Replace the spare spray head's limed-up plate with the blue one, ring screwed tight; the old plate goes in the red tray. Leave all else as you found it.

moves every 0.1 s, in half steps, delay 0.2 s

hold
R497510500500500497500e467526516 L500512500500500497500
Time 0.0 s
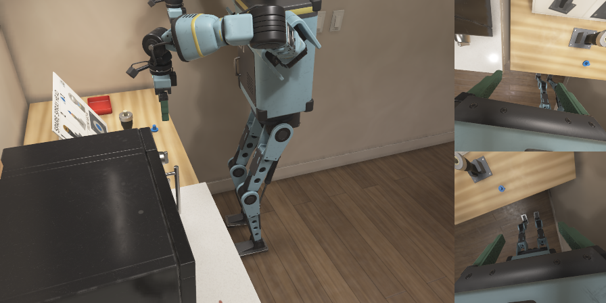C537 R453628608500600500477500597110e480544674 L456644497499600500476500597110e530572482

R496532498502500496500e410580539 L497534500e485518493
R493552500502500496500e373630549 L496556501502500496500e482536485
R494556502e375654548 L496556501500500497500e491548480
R491490509498498504500 L481504515498502497500
hold
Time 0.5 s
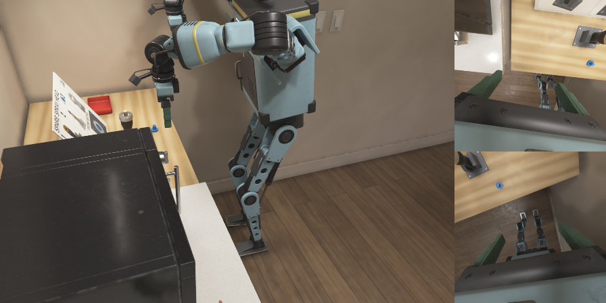C537 R453632605501600502476499597110e469553678 L456641496493600499476499597110e534572481

R493508507500500500500 L494530509501500492500
hold
hold
R495500506
Re510490498
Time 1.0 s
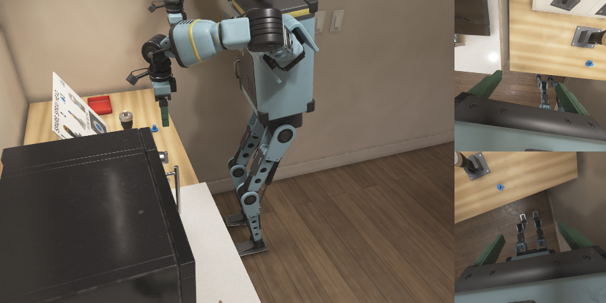C537 R453632606501600502475498597110e469553677 L456649497501600501477500597110e528573482

hold
Re513488494
hold
hold
hold
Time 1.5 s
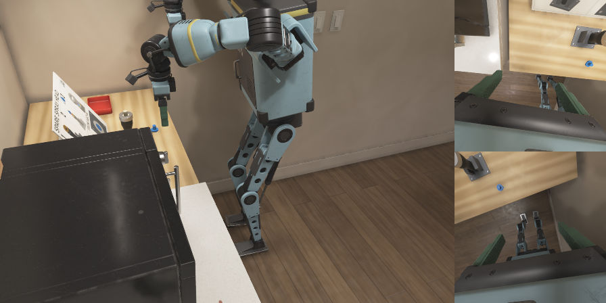C537 R453632607501600502476499597110e472551676 L455648497501600500477500597110e528573482

hold
L518476497
L537448496
L550428495
L554424494498500501500
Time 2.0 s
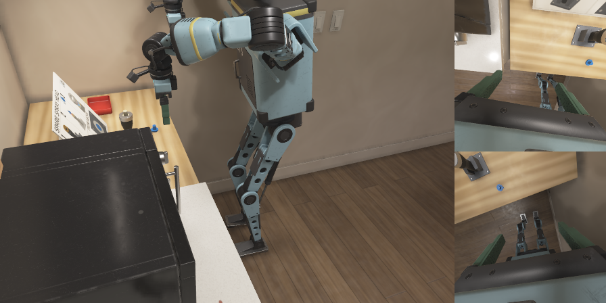C537 R453632607501600502476499597110e471551676 L459643497500600500477500597110e532572481

L545436495
L532456497
L516478499
hold
hold
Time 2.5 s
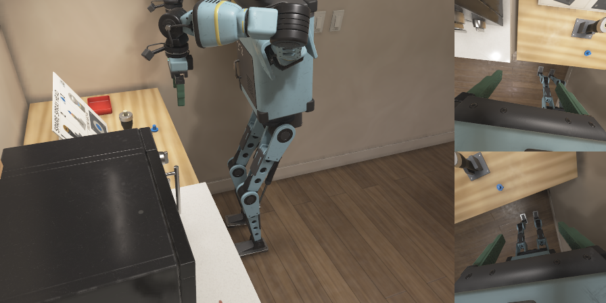C537 R453632607501600502476499597110e471551676 L469629496500600499477500597110e545570480

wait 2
B501502503
B502505508
B504509513
B506513519
B507517524
